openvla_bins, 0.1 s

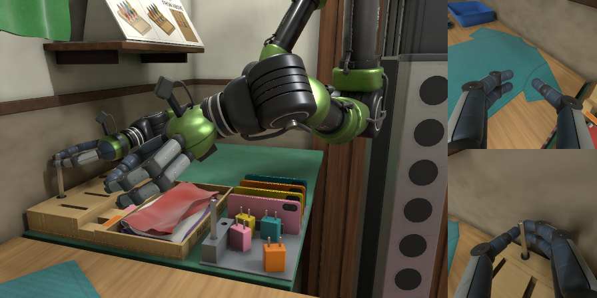R -364 28 774, -94 29 -18, -25 -24 94, 5, tips 0 -12 145, 12 10 146, -12 11 147. L -132 44 438, -77 58 -25, -45 -22 87, 30, tips 0 24 146, 12 -23 147, -12 -23 147. Base. Camera 350, -1 -97 -25

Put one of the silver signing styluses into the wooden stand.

128 130 128 128 128 128 0 128 128 128 128 128 128 128 128 128 128 128 128 128 128 128 61 128 128 128 128 128 128 128 128 128 128 128 128
